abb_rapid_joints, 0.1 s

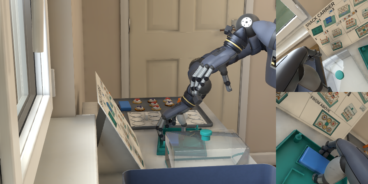R joints 67 1 -82 77 29 -92 89, 579 68 808, 0 0 -100, 96 -29 0, 55, tips 15 11 125, 24 82 125, 6 79 125, -10 42 58, -22 40 52. L joints 94 69 -73 111 74 -82 42, 534 321 1052, 0 0 -100, -100 0 0, 96, tips 15 12 123, 21 -106 124, 4 -106 125, -13 -107 122, -28 -104 102. Torso joints 627. Base. Camera 1061 1617 1411, -21 -94 -26, -98 22 0
T_ROB_R: MoveAbsJ [66.7,0.8,-81.5,77.3,28.7,-92.5,89.4], vmax, fine, tool0;
T_ROB_R: g_MoveTo 54.6;
T_ROB_R: Set_thumb [15.0,10.7,124.6];
T_ROB_R: Set_index [24.1,81.6,125.5];
T_ROB_R: Set_middle [6.1,78.8,124.7];
T_ROB_R: Set_ring [-10.1,41.6,57.6];
T_ROB_R: Set_little [-22.0,40.4,51.8];
T_ROB_L: MoveAbsJ [93.9,68.7,-72.5,111.2,74.2,-81.7,42.0], vmax, fine, tool0;
T_ROB_L: g_MoveTo 96.0;
T_ROB_L: Set_thumb [15.1,12.0,123.1];
T_ROB_L: Set_index [21.1,-105.7,124.2];
T_ROB_L: Set_middle [4.0,-106.2,125.3];
T_ROB_L: Set_ring [-12.5,-106.9,121.6];
T_ROB_L: Set_little [-28.1,-104.4,102.2];
Set_torso [627.0];
Set_base [0.0,0.0,0.0];

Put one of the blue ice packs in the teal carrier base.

T_ROB_R: MoveAbsJ [67.7,1.0,-80.5,78.3,29.5,-93.9,88.8], vmax, fine, tool0;
T_ROB_R: g_MoveTo 56.6;
T_ROB_R: Set_thumb [15.0,12.6,124.5];
T_ROB_R: Set_index [24.1,81.0,125.4];
T_ROB_R: Set_middle [6.2,86.1,125.7];
T_ROB_R: Set_ring [-10.1,40.6,60.6];
T_ROB_R: Set_little [-21.0,39.4,54.8];
Set_base [0.2,0.0,0.0];
